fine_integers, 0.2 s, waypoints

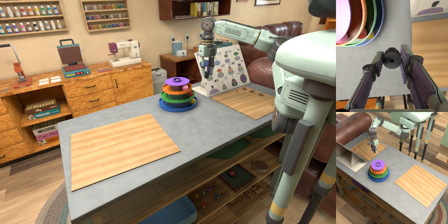R 735 16 200, -1 0 -100, -1 -100 0, 30. Base. Camera -119 620 521, 81 -33 -48, -41 -91 -6
73523,1627,19992,-31380,197,138,2974,0,0,0

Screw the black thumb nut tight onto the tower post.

76342,6046,21281,-31413,-1169,-35,0,2,-12,3
